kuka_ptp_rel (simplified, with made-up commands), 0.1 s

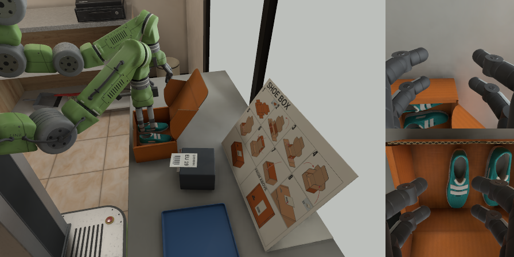R joints -36 -4 54 68 107 163 52, 429 54 117, 0 1 -100, -2 100 1, 47, tips 18 -31 147, 18 32 147, -18 33 147, -18 -32 147. L joints 15 -19 84 47 131 135 -64, 498 301 130, 8 0 -100, 100 1 8, 48, tips 18 32 147, 18 -31 147, -18 -31 146, -18 31 147. Torso joints 719. Base. Camera 467 -672 658, 13 76 -63, 98 -19 -2

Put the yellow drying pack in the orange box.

R: PTP_REL {A1 2.67, A2 -4.01, A3 3.70, A4 0.27, A5 0.01, A6 -0.04, A7 -4.24}
R: GRIP(47.1)
L: PTP_REL {A1 0.05, A2 0.04, A3 -0.03, A4 -0.02, A5 0.04, A6 -0.02, A7 -0.03}
L: GRIP(47.6)
